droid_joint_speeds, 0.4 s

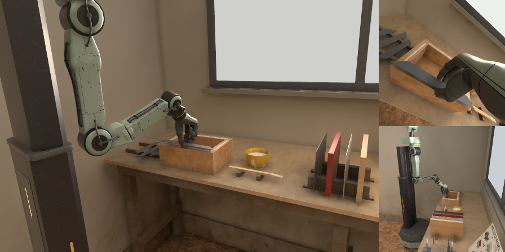R joints 7 -8 119 15 -76 -19, 511 18 136, 2 5 -100, 97 23 3, 26, tips 20 34 148, 31 78 150, 8 79 150, -14 52 68. Torso joints 784. Base. Camera -381 -963 580, 66 70 -27, 72 -69 -6

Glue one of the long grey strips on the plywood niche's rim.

[-0.07, -0.03, -0.01, -0.12, 0.07, 0.07, 0.91, 0.002, 0.001, -0.001, 0.000, 0.000, 0.000, 0.000, 0.000, 0.000, 0.000, 0.000, 0.000, 0.000, 0.000, 0.000, 0.000]
